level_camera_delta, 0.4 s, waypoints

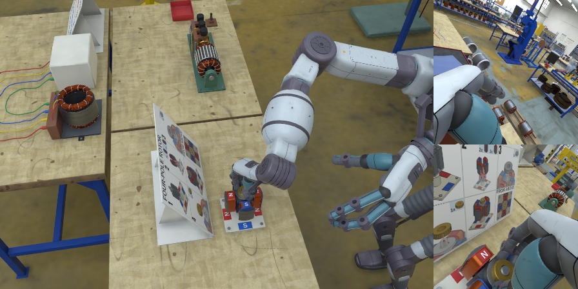R 91 1114 756, 1 100 1, -49 -1 87, 32, tips 22 30 153, 35 83 155, 9 82 155. L 250 690 473, -83 52 19, 21 -3 98, 119, tips 21 14 152, 30 -130 154, 6 -130 154. Base. Camera 1267, 0 76 65, 100 0 0

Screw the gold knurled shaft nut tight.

R500501499499434500505t500497500i500503500m500503500 L500500500t500500500 B500500500
